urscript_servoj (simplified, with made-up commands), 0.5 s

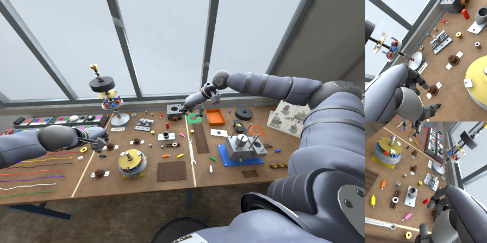R joints 101 67 -104 105 108 -50 -25, 520 -259 973, 0 0 -100, 56 83 0, 20, tips 17 22 106, 17 72 108, 6 43 74, -10 40 66, -21 39 60. L joints 108 45 -123 113 55 -46 54, 555 167 923, 8 14 -99, -88 48 0, 20, tips 14 -22 124, 15 -72 125, 6 -43 74, -10 -40 66, -22 -39 59. Torso joints 674. Base. Head -24 45. Camera 124 -33 1388, 65 -29 -71, -41 -91 0
right: servoj([1.7547, 1.1760, -1.8210, 1.8262, 1.8775, -0.8716, -0.4410])
right: rq_move(201)
right: set_thumb([0.017, 0.022, 0.106])
right: set_index([0.017, 0.072, 0.108])
right: set_middle([0.006, 0.043, 0.074])
right: set_ring([-0.010, 0.040, 0.066])
right: set_little([-0.021, 0.039, 0.060])
left: servoj([1.8820, 0.7843, -2.1502, 1.9647, 0.9611, -0.7966, 0.9484])
left: rq_move(201)
left: set_thumb([0.014, -0.022, 0.124])
left: set_index([0.015, -0.072, 0.125])
left: set_middle([0.006, -0.043, 0.074])
left: set_ring([-0.010, -0.040, 0.066])
left: set_little([-0.022, -0.039, 0.059])
set_torso([0.674])
set_base([0.000, 0.000, 0.0000])
set_head([-0.4198, 0.7845])

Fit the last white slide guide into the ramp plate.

right: servoj([1.7554, 1.1740, -1.8220, 1.8280, 1.8738, -0.8711, -0.4365])
right: rq_move(200)
right: set_index([0.016, 0.072, 0.108])
right: set_ring([-0.010, 0.040, 0.065])
right: set_little([-0.022, 0.039, 0.059])
left: servoj([1.8231, 0.8991, -2.2143, 1.6600, 1.7237, -0.4480, -0.3000])
left: set_index([0.015, -0.071, 0.126])
left: set_little([-0.021, -0.039, 0.059])
set_base([0.000, 0.000, 0.0005])
